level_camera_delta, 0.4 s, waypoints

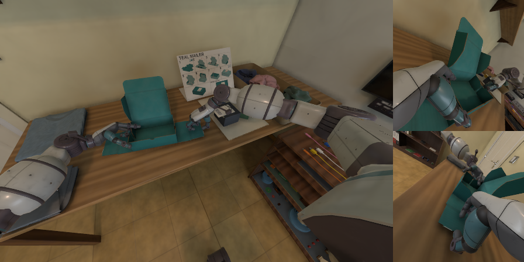R 6 579 517, -9 100 -2, -97 -9 -21, 24, tips 24 27 134, 26 87 135, 9 55 93. L -332 529 430, 94 34 -5, -4 -4 -100, 79, tips 22 7 153, 21 -129 153, 9 -54 93. Base. Camera 593, 0 75 66, 100 0 0

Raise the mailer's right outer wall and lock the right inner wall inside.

R492489501499500503484t500508497i500500500m500500500 L498514500491499497485t504486502i487501496m500500500 B500500500
